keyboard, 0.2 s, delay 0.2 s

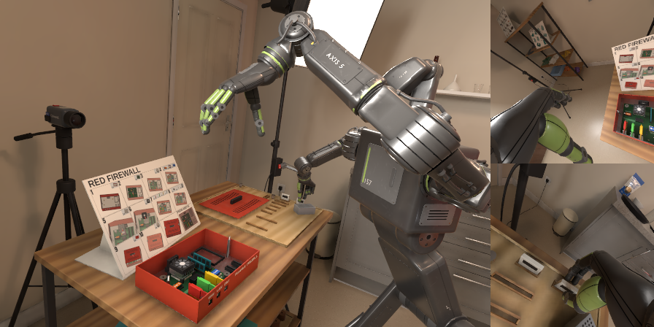R 342 524 1433, -1 100 -1, 52 2 86, 18, tips 15 30 125, 24 63 125, 6 63 125, -10 40 66, -21 39 60. L -14 90 617, 0 100 0, 97 0 23, 96, tips 15 12 123, 21 -106 124, 4 -106 125, -13 -107 122, -28 -104 102. Base. Camera 568, 3 25 97, 99 -11 0

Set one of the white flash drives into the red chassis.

R> x12
